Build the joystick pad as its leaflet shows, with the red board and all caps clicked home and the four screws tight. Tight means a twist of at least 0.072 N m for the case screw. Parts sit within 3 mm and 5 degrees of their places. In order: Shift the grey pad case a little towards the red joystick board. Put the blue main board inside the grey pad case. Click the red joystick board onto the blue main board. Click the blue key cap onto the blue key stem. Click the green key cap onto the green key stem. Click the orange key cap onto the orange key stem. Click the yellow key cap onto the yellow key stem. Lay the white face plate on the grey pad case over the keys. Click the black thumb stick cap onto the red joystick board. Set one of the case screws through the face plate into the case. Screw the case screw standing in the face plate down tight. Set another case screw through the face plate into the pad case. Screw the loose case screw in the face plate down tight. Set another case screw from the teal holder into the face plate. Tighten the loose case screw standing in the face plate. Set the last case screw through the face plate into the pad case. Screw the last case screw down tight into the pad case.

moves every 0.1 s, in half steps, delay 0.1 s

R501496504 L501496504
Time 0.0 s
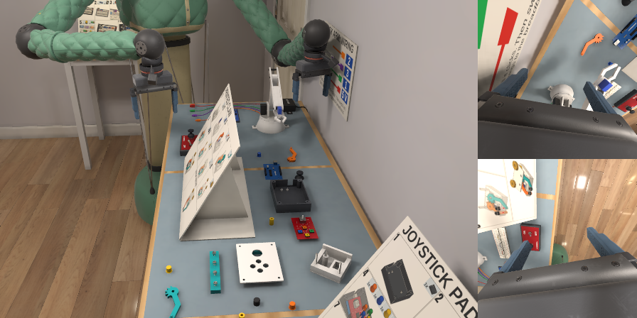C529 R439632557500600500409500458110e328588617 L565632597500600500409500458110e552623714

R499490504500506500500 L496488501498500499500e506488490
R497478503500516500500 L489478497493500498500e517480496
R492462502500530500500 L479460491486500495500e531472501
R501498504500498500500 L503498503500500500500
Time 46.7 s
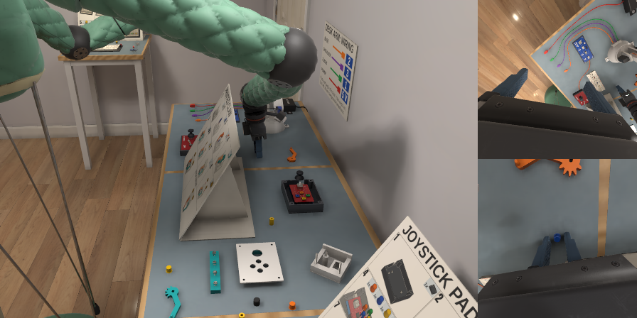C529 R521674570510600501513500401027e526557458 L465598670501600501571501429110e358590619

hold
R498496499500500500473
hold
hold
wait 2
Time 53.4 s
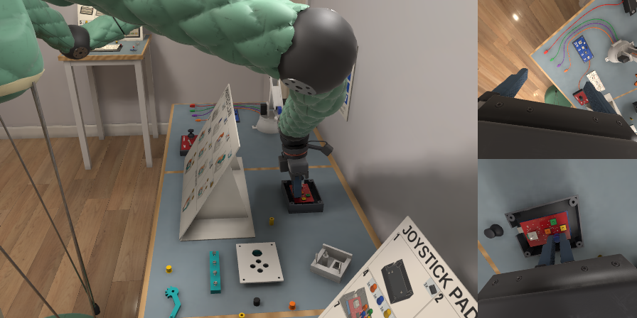C529 R545668501513599502509501400011e528538397 L465598670501600502571500429110e358590619

R500514500
hold
R500512500
R500504500497500505500
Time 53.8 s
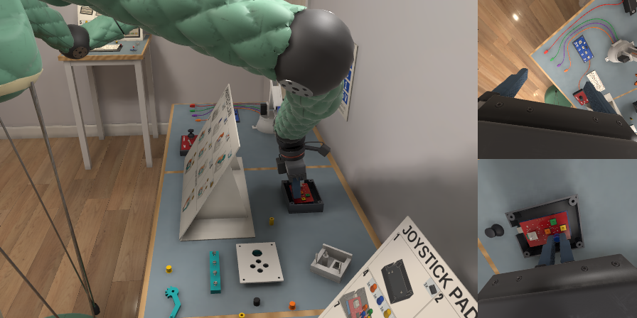C529 R545668501515599503509502400011e528538397 L465598670501600502571501429110e358590619

R500496500494500510500
R500494500
R498496500500500502500
hold
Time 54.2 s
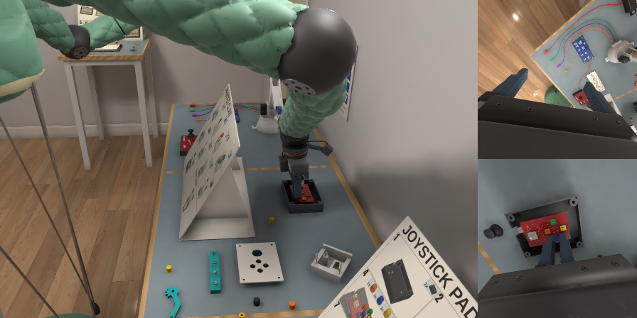C529 R546667501510600501509500400011e528538398 L466598670501600501571501429110e358590619

hold
R498496499500500500510
R498496500500500500508
hold
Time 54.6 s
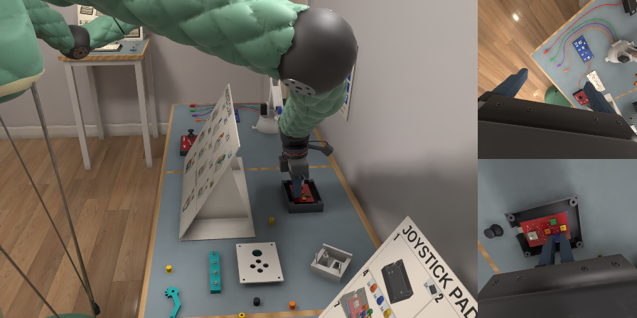C529 R546667501510600501509500400011e528538398 L465598670501600502571501429110e358590619

hold
hold
hold
R496480499
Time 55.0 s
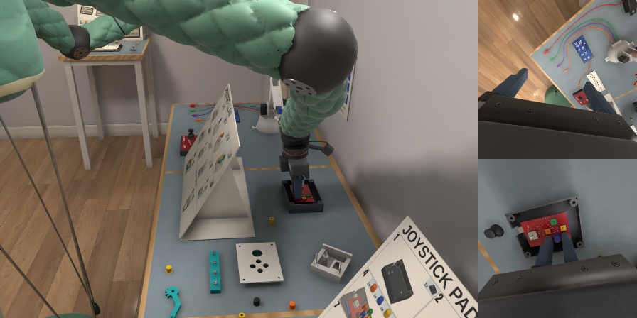C529 R546667501510600501509500400019e528538398 L465598670501600502571501429110e358590619

R497464497
R496446483500502500500
R494436460
R491450432500504500500
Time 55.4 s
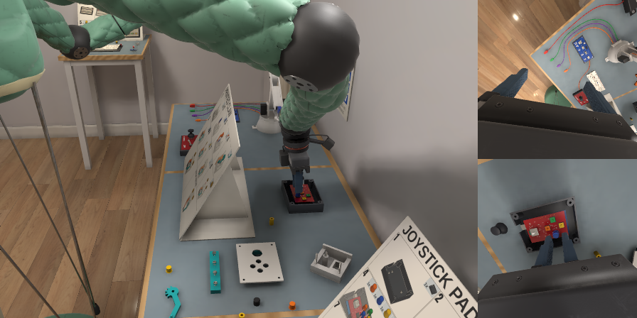C529 R545659498510600501508500400019e527532390 L466598670501600501571501429110e358590619

R490472408499506502500
R489486396499508502500
R489494396500508502500
R490498400500508502500e474474445
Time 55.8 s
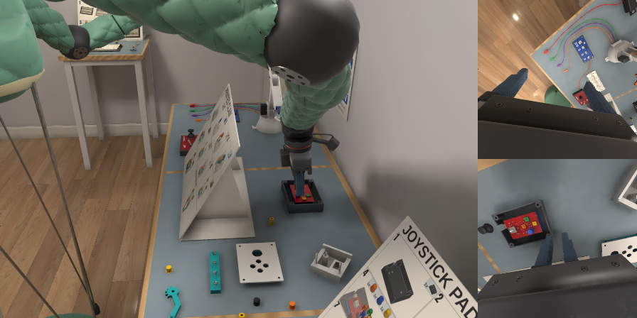C529 R543653475509600501503500400019e520525372 L465598670501600502571501429110e358590619

R490496400499506502500e472472445
R489496398500506502500e470470446
R487498396500508502500
R488496394500508502500
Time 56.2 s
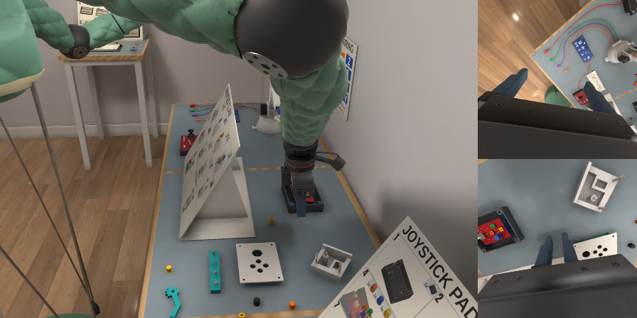C529 R542654455507600501498501400019e512517358 L465598670501600501571501429110e358590619

R488496394500508502500
R487498398499506502500
R487498398499506502500
R489496396500508502500
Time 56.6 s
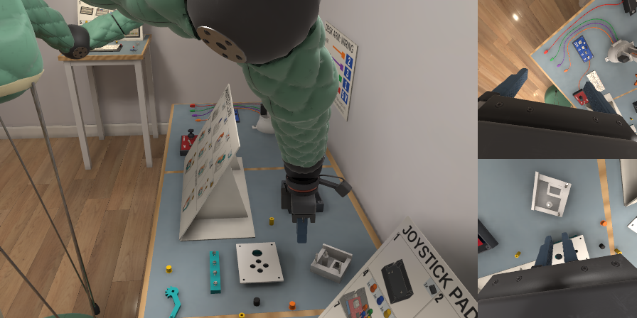C529 R540653432506600500493500400019e502509345 L465598670501600502571501429110e358590619

R489496396500508502500
R488498394499508502500
R489498396499506502500
R489496398500506502500
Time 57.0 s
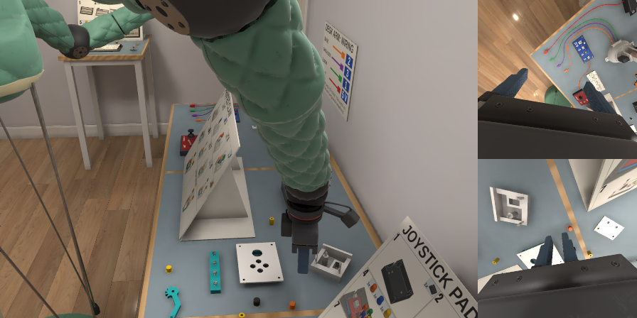C529 R538654409504600500487500401019e493501336 L465598670501600502571501429110e358590619

R488496394500508502500e466476471
R487496398500508502500
R489496396500508502500
R489498396500506502500
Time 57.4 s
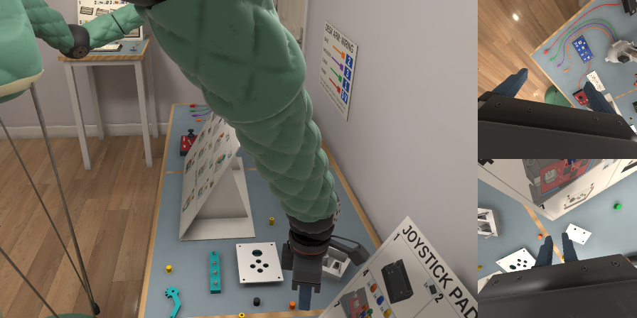C529 R535653383502600500480501402019e485494330 L465598670501600502571501429110e358590619

R489498396500506500500
R489502398498508500500e480490486
R490510402499508502500
R490524418
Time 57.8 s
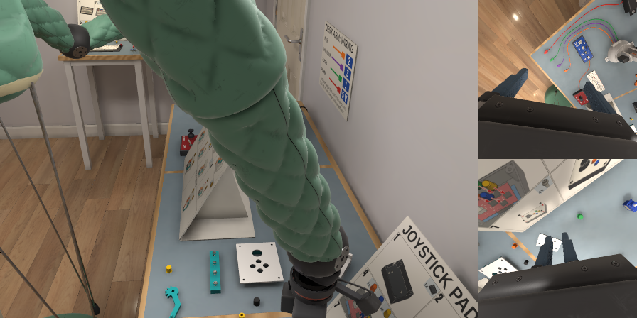C529 R534654362501600500476500403019e479490326 L465598670501600501571500429110e358589619

R492538442500504500500
R495542470500502500500
R496534493
R496522501
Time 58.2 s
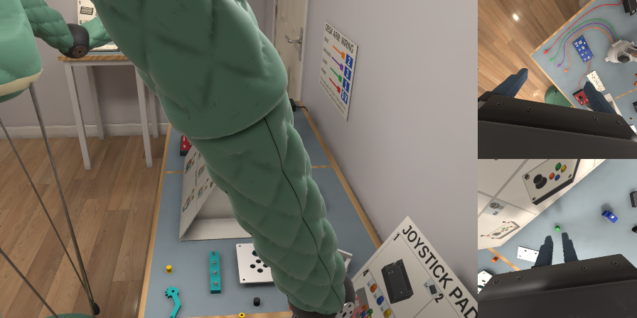C529 R533663352500600500474500403019e484494329 L465598670501600502571501429110e358589619

R496510501
hold
hold
R498496500
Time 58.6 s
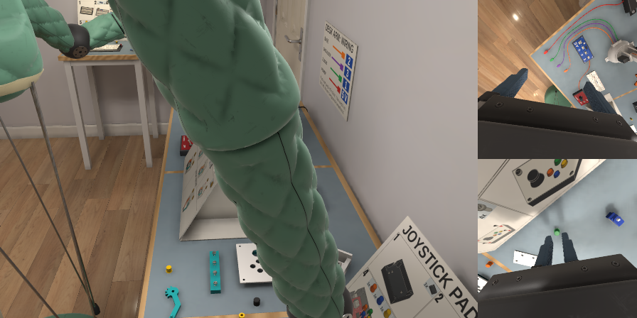C529 R532666352500600500474500403019e485495330 L465598670501600502571501429110e358590619

hold
hold
hold
hold
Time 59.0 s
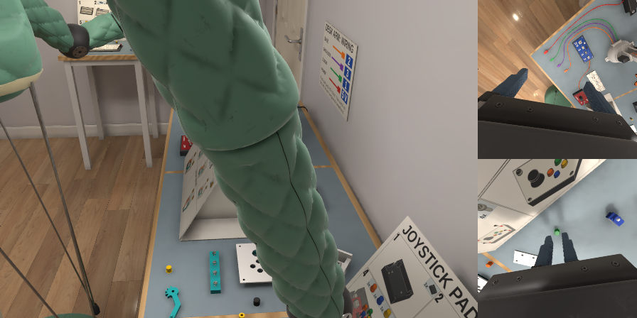C529 R533666352500600500474500403019e485495330 L465598670501600502571501429110e358589619

R498496500
hold
hold
hold
R496512501500500500508
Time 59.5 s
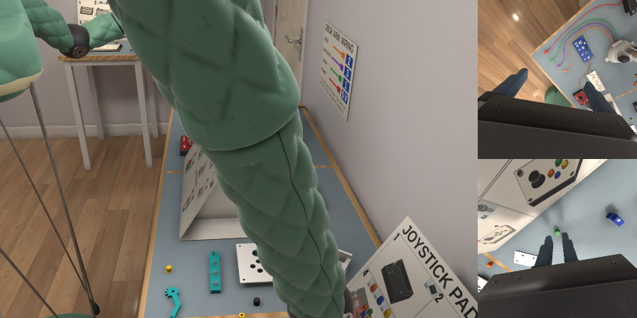C529 R533666352500600500474500403019e485495330 L465598670501600502571501429110e358589619

R496524501
R498530500
R496528501
R496518501
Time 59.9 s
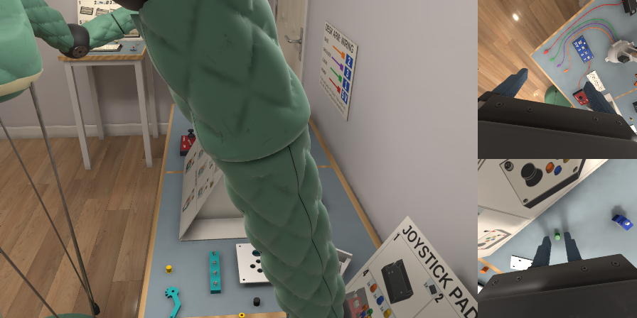C529 R533672352500600500474500403027e490499333 L466598670501600502571501429110e358589619

R496508501
hold
hold
hold
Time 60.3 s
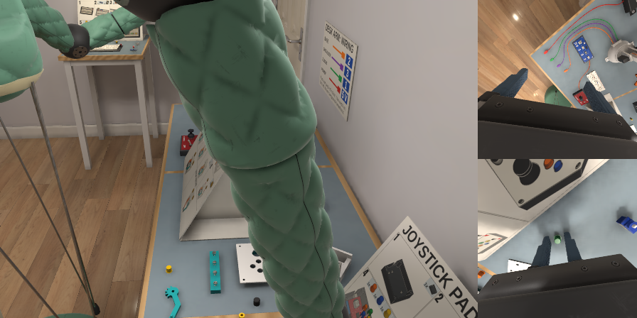C529 R533674352500600500474500403027e491500334 L465598670501600502571501429110e358590619

hold
R498498500
hold
hold
hold
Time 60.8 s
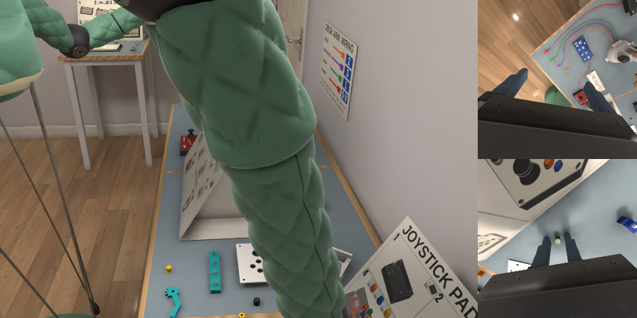C529 R533674352500600500474500403027e491500334 L465598670501600502571501429110e358589619

hold
hold
R496496499
hold
hold
R496496501
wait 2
R498496500500500500473
hold
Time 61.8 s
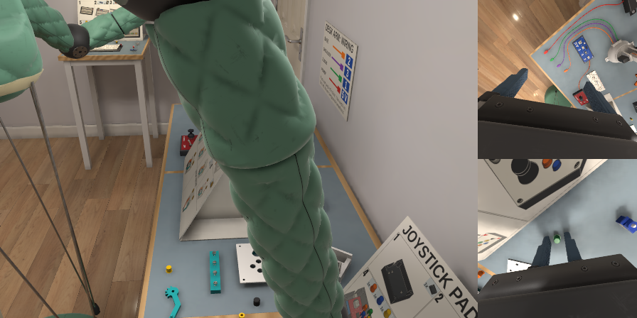C529 R533674352500600500474500403021e491500334 L465598670501600502571501429110e358589619

hold
hold
R496496501
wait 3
R498480500
